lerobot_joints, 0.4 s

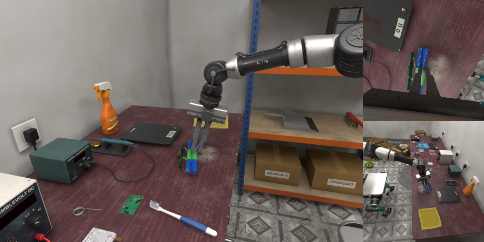R joints 32 82 47 35 135 -62 70, 740 -216 31, 23 5 -97, -95 -22 -23, 13. Torso joints 162. Camera 576 486 440, 27 -88 -39, -96 -29 -3
{"j1.pos": 31.8, "j2.pos": 81.9, "j3.pos": 47.3, "j4.pos": 35.1, "j5.pos": 135.5, "j6.pos": -61.6, "j7.pos": 69.7, "grip.pos": 10, "t1.pos": 161.7}

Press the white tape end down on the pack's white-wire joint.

{"j1.pos": 32.5, "j2.pos": 81.6, "j3.pos": 47.3, "j4.pos": 36.4, "j5.pos": 135.4, "j6.pos": -61.1, "j7.pos": 69.4, "grip.pos": 20, "t1.pos": 161.7}
